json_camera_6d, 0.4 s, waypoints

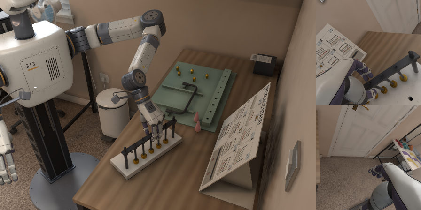R -432 174 838, 0 78 62, 39 57 -72, 96, tips 15 -12 123, 21 106 124, 4 106 125, -13 107 122, -28 104 102. L -26 115 1094, 2 79 61, -67 -44 60, 27, tips 16 -25 124, 24 -67 125, 7 -67 126, -10 -41 59, -22 -41 53. Base. Camera 897, -1 -78 -62
{"right": {"position": [-0.432, 0.174, 0.838], "rotation": [0.922, -0.241, 0.303, 0.387, 0.573, -0.723], "gripper": 0.096, "thumb": [0.015, -0.012, 0.123], "index": [0.021, 0.106, 0.124], "middle": [0.004, 0.106, 0.125], "ring": [-0.013, 0.107, 0.122], "little": [-0.028, 0.104, 0.102]}, "left": {"position": [-0.026, 0.115, 1.094], "rotation": [-0.740, 0.421, -0.525, -0.673, -0.438, 0.596], "gripper": 0.027, "thumb": [0.016, -0.025, 0.124], "index": [0.024, -0.067, 0.125], "middle": [0.007, -0.067, 0.126], "ring": [-0.010, -0.041, 0.059], "little": [-0.022, -0.041, 0.053]}, "base": [0.000, 0.000, 0.000]}

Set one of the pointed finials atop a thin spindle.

{"right": {"position": [-0.433, 0.174, 0.838], "rotation": [0.922, -0.241, 0.303, 0.387, 0.572, -0.723], "gripper": 0.096, "thumb": [0.015, -0.012, 0.123], "index": [0.021, 0.106, 0.124], "middle": [0.004, 0.106, 0.125], "ring": [-0.013, 0.107, 0.122], "little": [-0.028, 0.104, 0.102]}, "left": {"position": [-0.025, 0.097, 1.082], "rotation": [-0.740, 0.421, -0.525, -0.673, -0.438, 0.596], "gripper": 0.026, "thumb": [0.015, -0.026, 0.124], "index": [0.023, -0.067, 0.125], "middle": [0.007, -0.067, 0.126], "ring": [-0.010, -0.041, 0.064], "little": [-0.022, -0.040, 0.058]}, "base": [0.000, 0.000, 0.000]}
